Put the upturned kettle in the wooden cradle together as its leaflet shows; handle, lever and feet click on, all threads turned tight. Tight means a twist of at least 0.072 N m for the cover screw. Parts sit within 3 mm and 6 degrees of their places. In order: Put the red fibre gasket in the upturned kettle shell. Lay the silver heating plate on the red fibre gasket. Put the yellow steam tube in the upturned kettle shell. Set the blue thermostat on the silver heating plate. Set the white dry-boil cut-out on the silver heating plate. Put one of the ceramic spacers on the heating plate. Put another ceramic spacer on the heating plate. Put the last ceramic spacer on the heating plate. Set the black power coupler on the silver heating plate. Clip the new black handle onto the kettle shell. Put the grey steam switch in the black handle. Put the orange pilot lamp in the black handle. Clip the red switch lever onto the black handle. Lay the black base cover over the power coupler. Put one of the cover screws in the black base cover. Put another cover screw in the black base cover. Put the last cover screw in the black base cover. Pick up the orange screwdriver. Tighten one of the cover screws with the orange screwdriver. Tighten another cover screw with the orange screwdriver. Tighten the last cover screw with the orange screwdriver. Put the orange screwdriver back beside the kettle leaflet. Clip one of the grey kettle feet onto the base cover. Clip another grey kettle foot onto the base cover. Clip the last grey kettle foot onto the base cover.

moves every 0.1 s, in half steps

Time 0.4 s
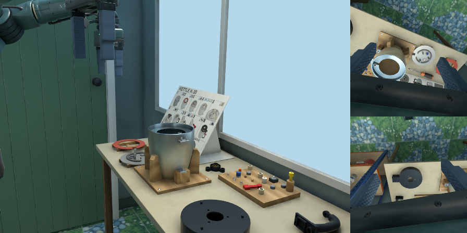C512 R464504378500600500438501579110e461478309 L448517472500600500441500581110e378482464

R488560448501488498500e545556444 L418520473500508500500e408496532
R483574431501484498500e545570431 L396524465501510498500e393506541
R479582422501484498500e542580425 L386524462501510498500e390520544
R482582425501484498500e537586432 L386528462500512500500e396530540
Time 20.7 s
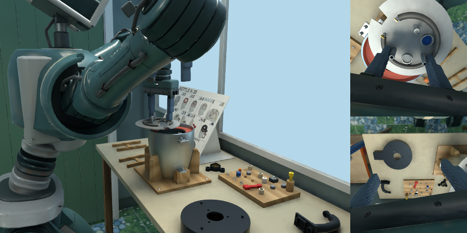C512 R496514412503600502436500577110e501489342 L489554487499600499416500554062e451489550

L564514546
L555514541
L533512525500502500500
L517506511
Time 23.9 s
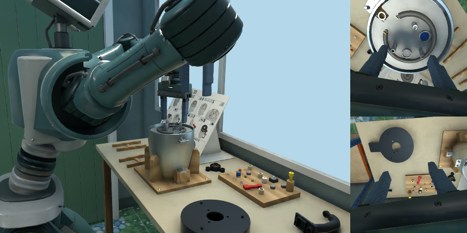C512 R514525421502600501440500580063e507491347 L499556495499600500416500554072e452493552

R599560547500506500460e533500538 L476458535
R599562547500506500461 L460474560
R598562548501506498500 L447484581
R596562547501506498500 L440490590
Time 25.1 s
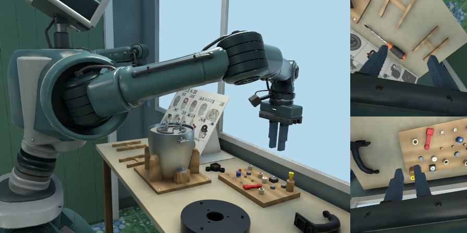C512 R575569449500600499450501586020e530502387 L462555549500600499416500555072e394509574

R585572542501506498500 L465524554
R576570537501508498500 L480522530
R555554525501506498500 L493514512
R531538516500504500500 L497504503501500498500
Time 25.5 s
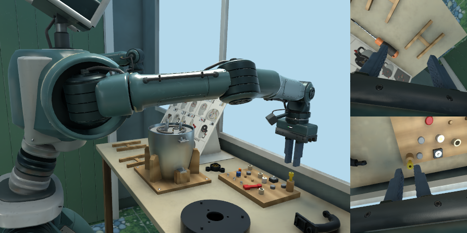C512 R589582456500600499454500589020e532514406 L458559555499600500416500555072e386514573

R512516507
hold
R503498500
hold
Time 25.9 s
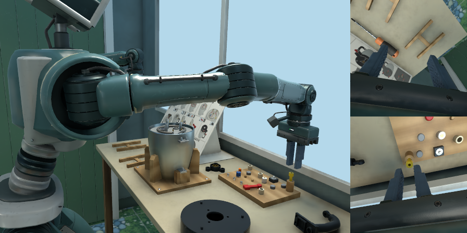C512 R590584456500600499454501589020e532517409 L457558555500600500416500555072e386514573

hold
R496508502500500497500
R494516500
R494524500
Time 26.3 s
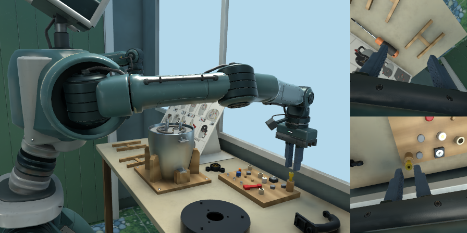C512 R589586456501600499454501589020e532517408 L457558555500600500416500555072e386514573

R497528500
R499524502
R500516500
R500508500
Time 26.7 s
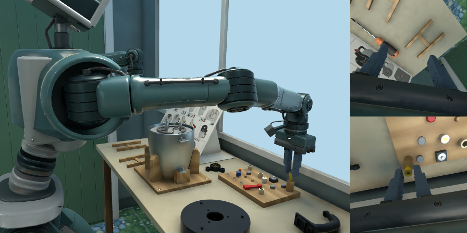C512 R588590456501600499454501589020e532519408 L457558555500600500416500555072e386514573

hold
hold
R500500500500500500489
hold
hold
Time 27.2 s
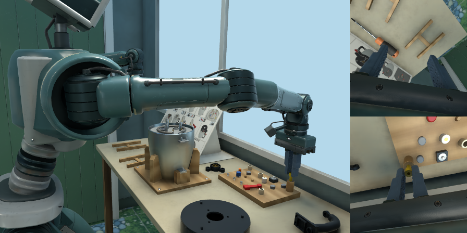C512 R589590456501600499454501589013e532519408 L457558555500600500416500555072e386514573

hold
R500498500
R500484500
R500466500
R497442500
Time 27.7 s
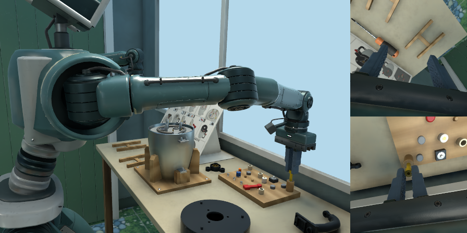C512 R589587456501600499454501589013e532518408 L458558555500600500416500555072e386514573

R496426502500504500500
R485432503500520500500
R466446506502538501500
R436452514502550501500e494446464
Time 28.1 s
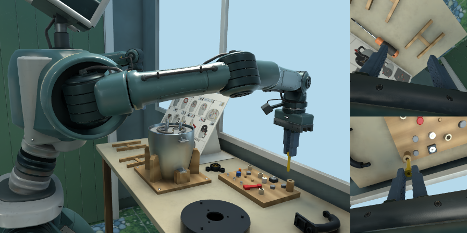C512 R585573457501600499468501595013e532509404 L457558555500600500416500555072e386514573

R411448522500554500500
R397448526499552502500 L500500500
R393452525500550503500
R392454526500548503500
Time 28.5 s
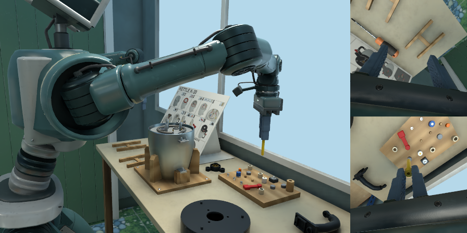C512 R564562462501600499506501600013e529497396 L458558555500600500416500555072e386514573

R390456525500544503500
R389458527499544502500
R389462527499544502500e476450506
R389464530502544501500e473448514
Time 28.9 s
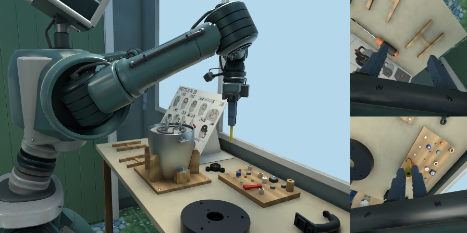C512 R541553468501600499538501593013e525486395 L458558555500600500416500555072e386514573

R387466528502546501500
R387468528499550502500
R390472528499552502500
R401482524502556501500
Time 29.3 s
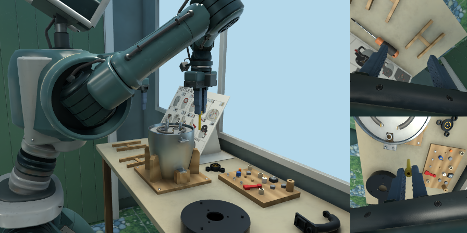C512 R517546474501600499568500573013e518476401 L458558555500600500416500555072e386514573

R418492520502556501500e466460529
R450500513500544500500
R479506506500530500500
R496506502502516501500
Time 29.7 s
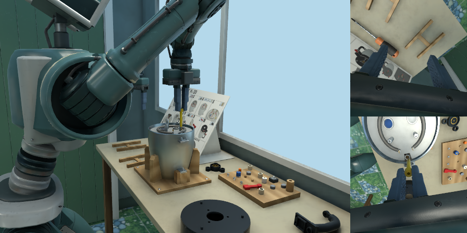C512 R504545477501600499588500547013e512470405 L457558555500600500416500555072e386514573

hold
R500500500
hold
hold
R500504497
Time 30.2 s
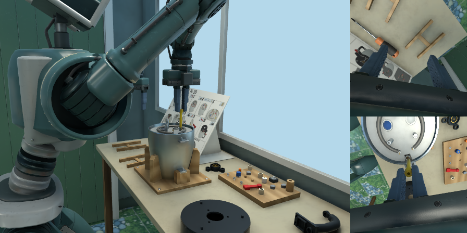C512 R504546477500600500589500545013e513470405 L458558555500600500416500555072e386514573

R497508495500498503500
R497510497
R498510499
R500512500
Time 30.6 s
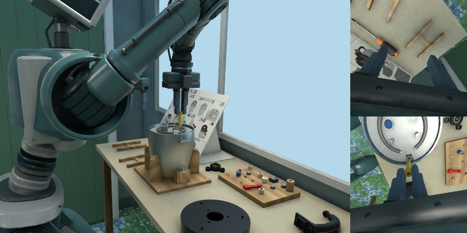C512 R504548476499600500589501546013e513471405 L458558555500600500416500555072e386514573

R500512500
R500510500
R500510500
R500510500
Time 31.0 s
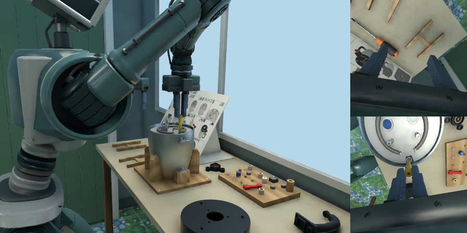C512 R504550476499600500589501546013e514472405 L458558555500600500416500555072e386514573

R500512500
R500512500
R500512500
R500512500
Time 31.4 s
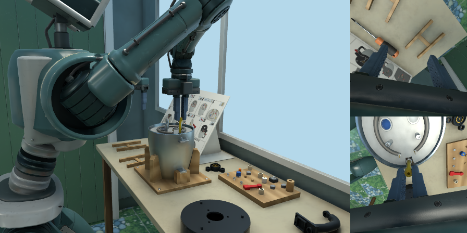C512 R504553476499600500589501546013e515472406 L458558555500600500416500555072e386514573

R500512500
R500510500
R500510500
R500510500
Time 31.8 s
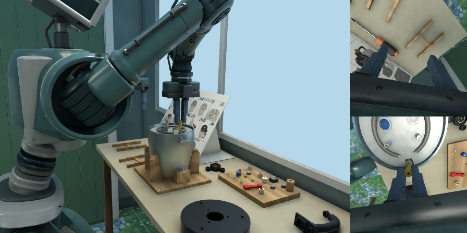C512 R504555476499600500589501546013e515473407 L458558555500600500416500555072e386514573

R500512500
R500512500
R500512500
R500510500
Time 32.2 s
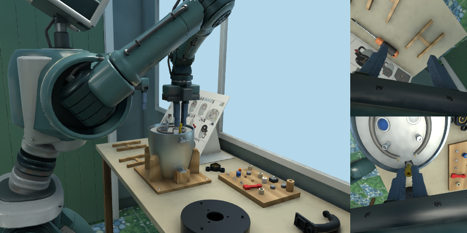C512 R504558476499600500589501546013e516474407 L458558555500600500416500555072e386514573

R500510500
R500512500
R500512500
R500512500e496498505
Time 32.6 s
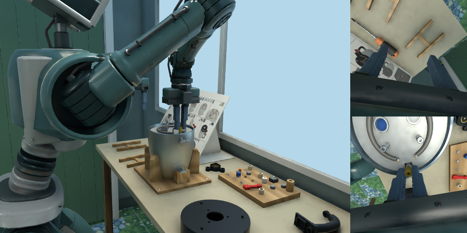C512 R504560477499600500589501546013e516475408 L458558555500600500416500555072e386514573

R500510500
R500510500
R501512498
R501512498
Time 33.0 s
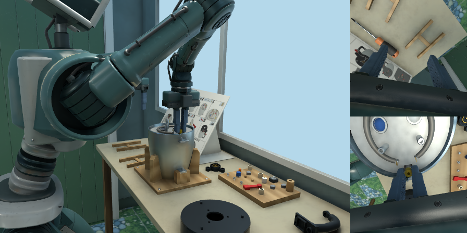C512 R504563476499600500589501546013e516475409 L458558555500600500416500554072e386514573

R500510500
hold
R500500500
hold
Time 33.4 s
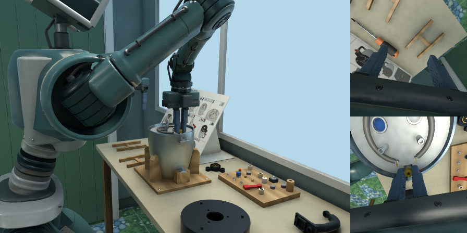C512 R504563476499600500589501546013e516475409 L458559555500600500416500555072e386514573

hold
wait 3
R500500500500500500510
hold
hold
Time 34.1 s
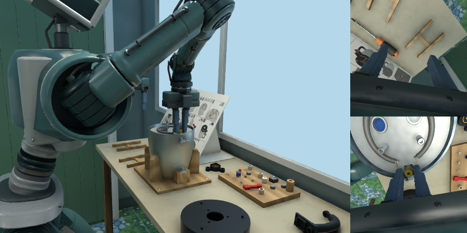C512 R504563476499600500589501546023e516475409 L458558555500600500416500555072e386514573

hold
R500498500
R500488500
R503476500
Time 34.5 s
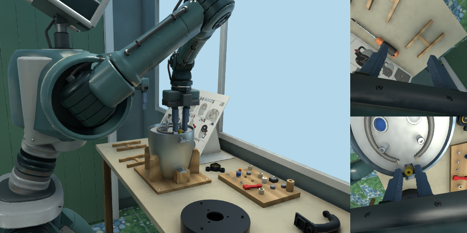C512 R504561476499600500589501546023e516475409 L458558555500600500416500555072e386514573

R514472499501504498500
R531478497500508500500
R558498496500510500500
R581522497500510500500
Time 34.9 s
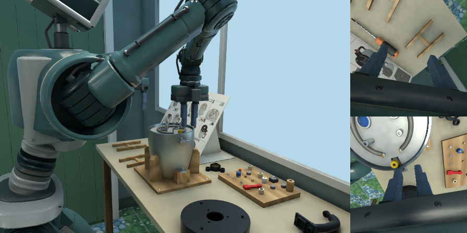C512 R513558476499600500591501541023e517476405 L458558555500600500416500555072e386514573

R597540500498512499500
R601552504498512499500e524538512
R597562509501510498500
R593568513501510498500
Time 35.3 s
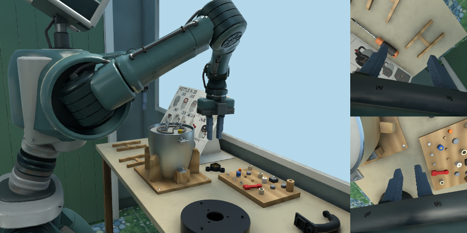C512 R534570477500600500594501533023e523484407 L458558555500600500416500555072e386514573

R589576515500510497500e533578525
R584582518500510497500
R571582518501512498500
R557578516501512498500
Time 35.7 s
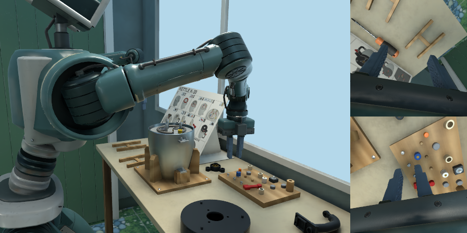C512 R551587480500600499597500525023e528501414 L458558555500600500416500555072e386514573

R535562511500508497500
R516540506500504497500e506540508
R505518504501502498500e507528495
Re504512495
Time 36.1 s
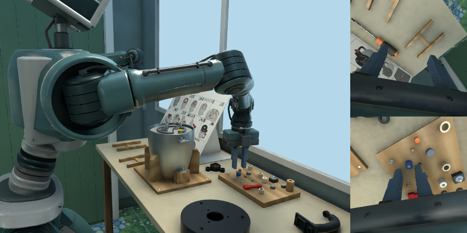C512 R554595481501600499598500522023e530510416 L458558555500600500416500555072e386514573

R500500500
hold
R500502500
R502508501
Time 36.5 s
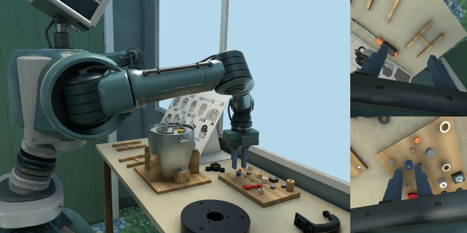C512 R554595481501600499598499522023e530510416 L458558555500600500416500555072e386514573

R500516503
R500522503
R500524503
R500520500
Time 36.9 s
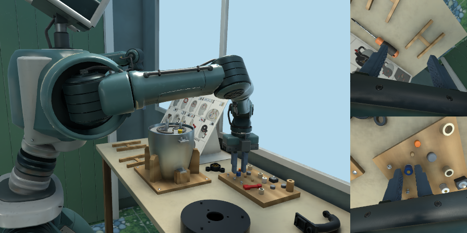C512 R554600482501600499598499522023e530513417 L458558555500600500416500555072e386514573

R500514500
R500508500
hold
hold
hold
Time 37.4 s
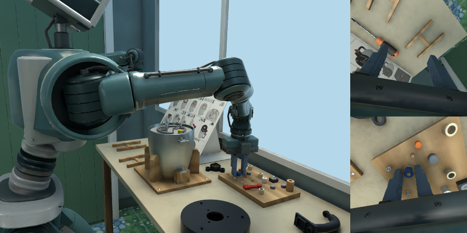C512 R554601482501600499598499522023e530514418 L458558555500600500416500555072e386514573

R500498500502500501488
hold
R500500500
hold
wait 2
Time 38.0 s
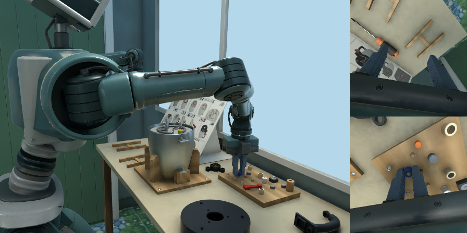C512 R554601482500600500598500522014e530514417 L458558555500600500416500555072e386514573

R500492500
R500476500
R492450501
R476424503
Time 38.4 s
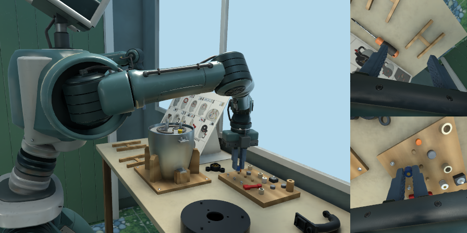C512 R553594482500600500598500522014e530511416 L458558555500600500416500555072e386514573

R457408508e489434488
R437404510
R423408511
R414412512499502502500
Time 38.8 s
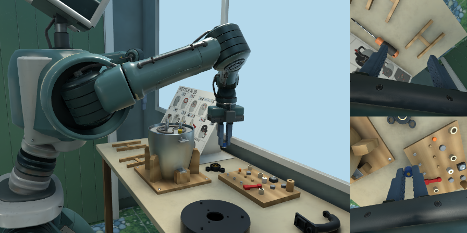C512 R539573484501600500598499522014e527496413 L458558555500600500416500554072e386514573

R408418514
R403424516499500502500
R399432514
R395440516e466450516
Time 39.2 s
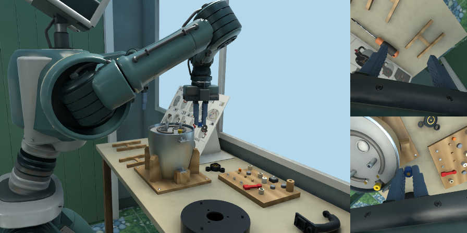C512 R518557487501600500598500521014e521485414 L458558555500600500416500555072e386514573

R389452517e462454523
R388470515499500502500e466464529
R399494512e471476531
R420520511
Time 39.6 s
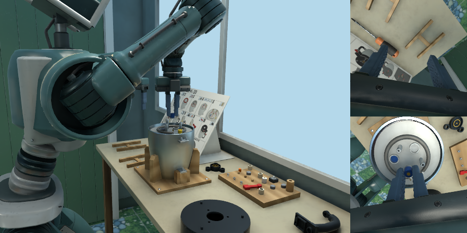C512 R495553490500600499598500521014e514476420 L458558555500600500416500555072e386514573

R445536509
R472538505
R490528502
R497514500
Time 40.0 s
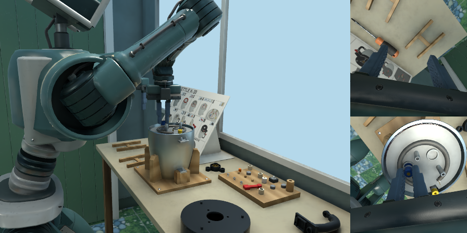C512 R490559491500600499598500521014e512478425 L458558555500600500416500555072e386514573

hold
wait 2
R501502498
R501504498
R501508498
